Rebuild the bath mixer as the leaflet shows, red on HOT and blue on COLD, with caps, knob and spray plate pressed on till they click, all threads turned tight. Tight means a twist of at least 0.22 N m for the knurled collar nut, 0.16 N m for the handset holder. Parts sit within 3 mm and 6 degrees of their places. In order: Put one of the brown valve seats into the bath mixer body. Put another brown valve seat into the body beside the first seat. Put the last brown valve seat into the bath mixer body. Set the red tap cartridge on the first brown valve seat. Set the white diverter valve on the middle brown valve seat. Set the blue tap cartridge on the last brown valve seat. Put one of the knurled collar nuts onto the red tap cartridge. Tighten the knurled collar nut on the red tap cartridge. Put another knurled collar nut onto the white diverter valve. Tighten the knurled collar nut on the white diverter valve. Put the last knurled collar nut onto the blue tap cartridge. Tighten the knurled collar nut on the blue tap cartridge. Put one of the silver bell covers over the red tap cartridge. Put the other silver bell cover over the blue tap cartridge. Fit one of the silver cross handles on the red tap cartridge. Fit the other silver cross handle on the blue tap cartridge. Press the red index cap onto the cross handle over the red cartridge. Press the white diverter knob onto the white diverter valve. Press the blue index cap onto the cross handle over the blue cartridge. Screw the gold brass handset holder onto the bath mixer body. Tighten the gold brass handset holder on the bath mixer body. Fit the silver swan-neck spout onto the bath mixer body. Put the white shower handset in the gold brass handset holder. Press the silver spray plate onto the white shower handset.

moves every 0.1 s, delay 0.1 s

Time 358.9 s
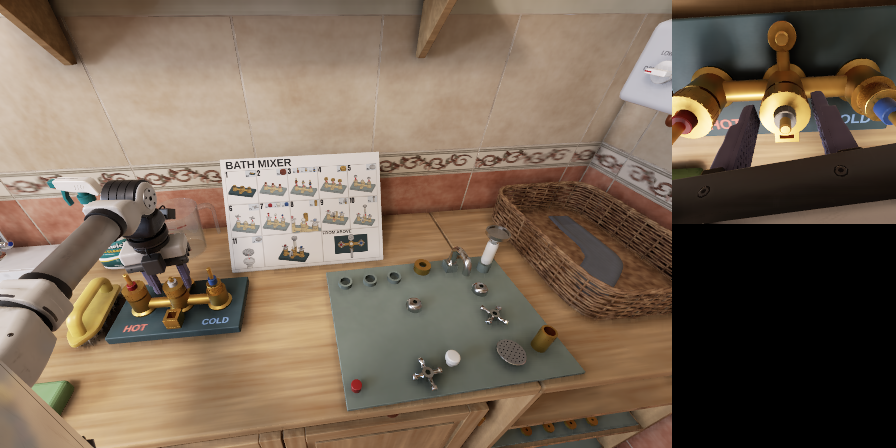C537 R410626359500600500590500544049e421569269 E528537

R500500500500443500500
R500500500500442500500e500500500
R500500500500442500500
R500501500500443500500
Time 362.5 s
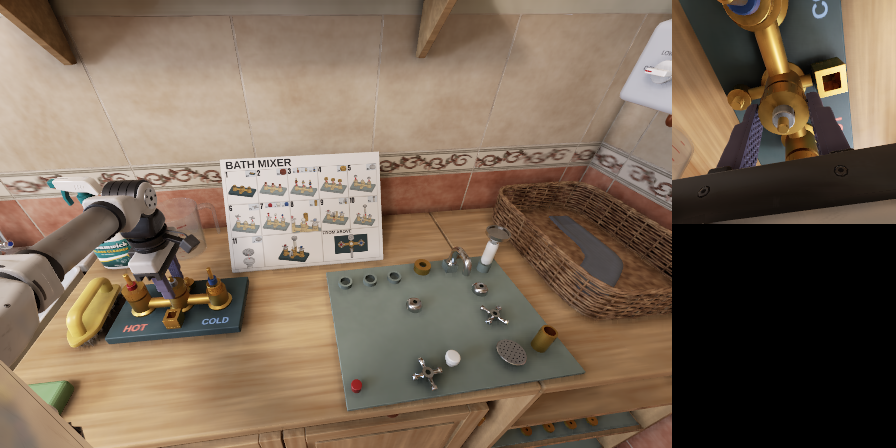C537 R410626359500600500487500401041e424558270 E528537

R500500500499557500500
R500500500499557500500
R500500499500557500500
R500500499500556500500
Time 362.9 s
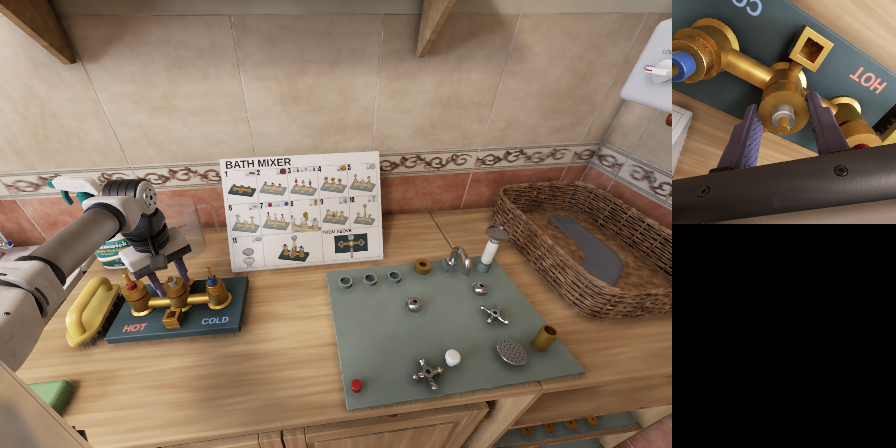C537 R410626359500600500421500439041e423561269 E528537

R500500499500556500500
R500500499500557500500
R500500499500557500500
R500500499499557500500
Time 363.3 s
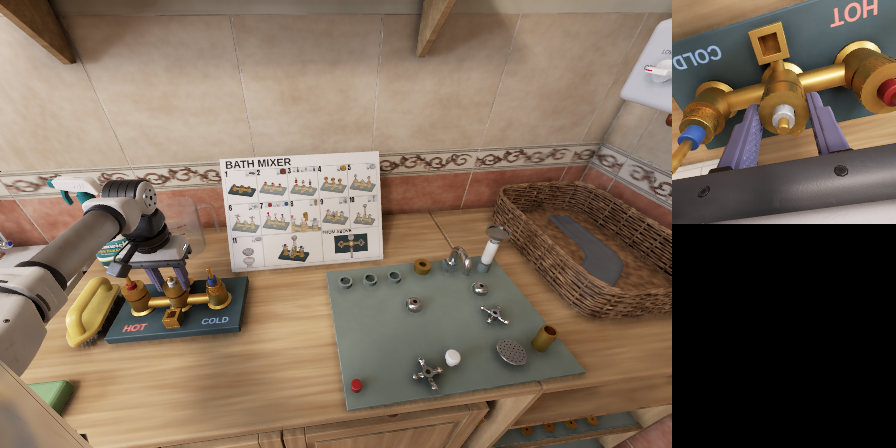C537 R410626359500600500402500522041e422564269 E528537

R499500499499556500500
R499500499499557500500
R499499499500557500500
R499499499500557500500
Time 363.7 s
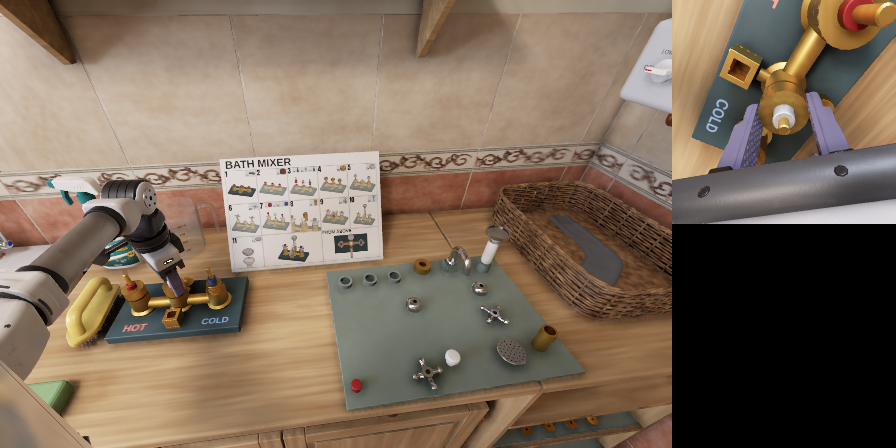C537 R410626359500600500439500579041e422566269 E528537

R499499499500556501500
R499499499500555501500
R499499500500546501500
R499499500500537501500
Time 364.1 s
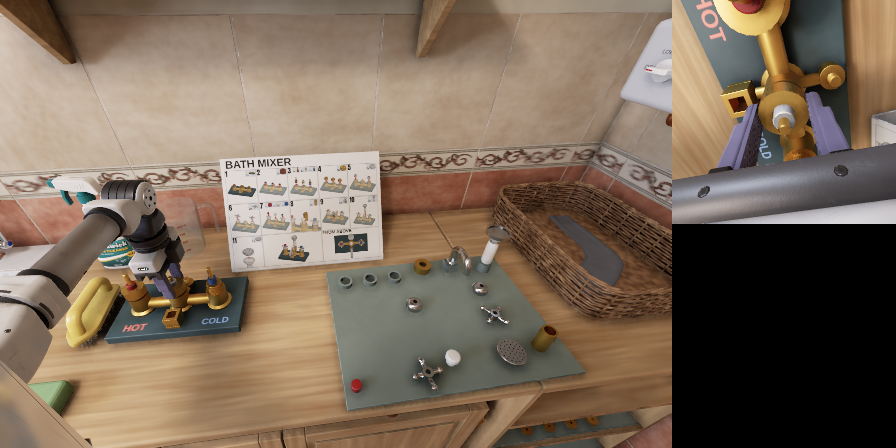C537 R410626359500600500507500600041e421567269 E528537

R499499500500531501500
R499499500500531501500
R499499500500531500500
R499499500500531500500
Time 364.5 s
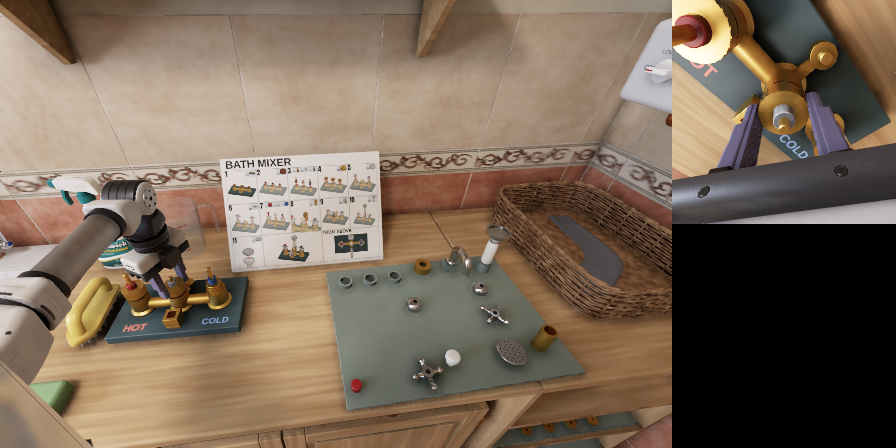C537 R410626359501600500552500585041e421568269 E528537

R499499500500530501500
R499499500500529501500
R500499500500521500500
hold
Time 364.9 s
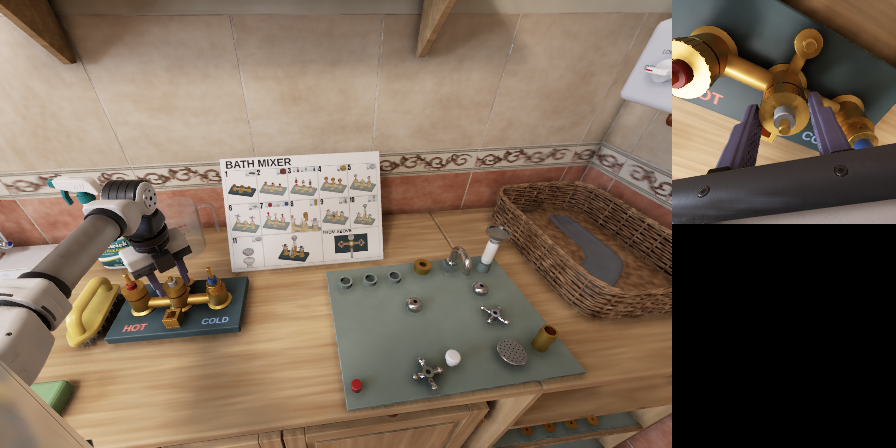C537 R410626359500600500575500566043e421569269 E528537

hold
hold
R500500499500501500510
R500500499500501500509
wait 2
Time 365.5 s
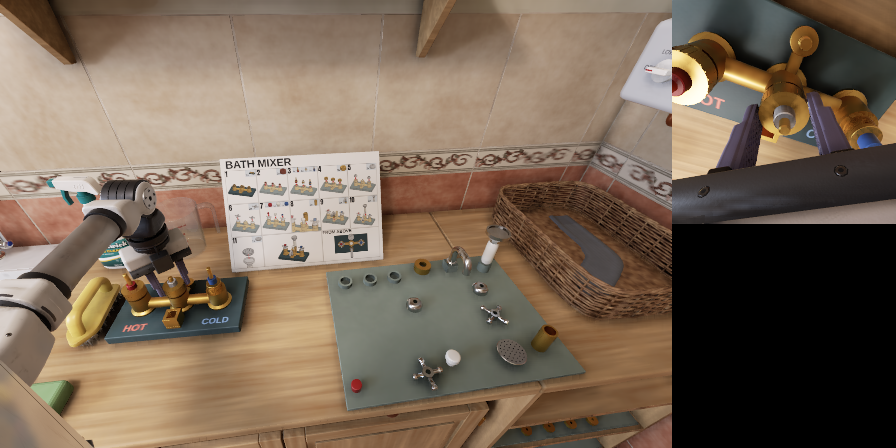C537 R410626359500600500576500565052e421569269 E528537

R500500500
hold
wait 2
R501488500
R505476501500499500500
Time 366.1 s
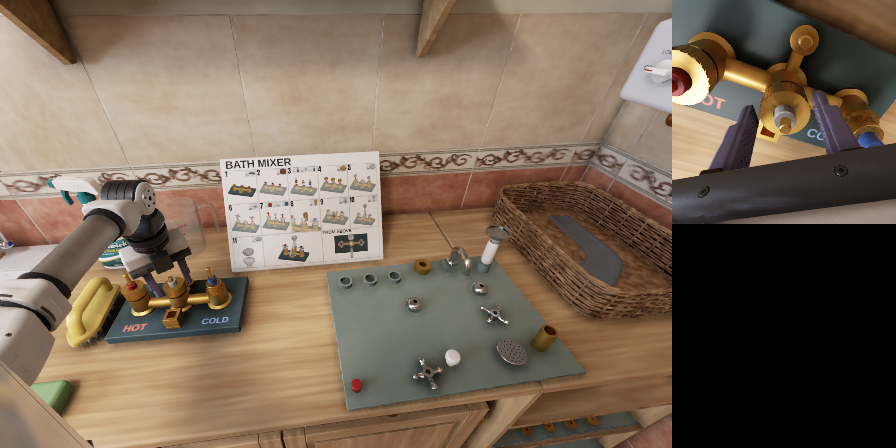C537 R410624359501600500577500564051e421568269 E528537

R517465504500496501500
R531463507500493500508
R544469511500490500500
R552480512500487500500
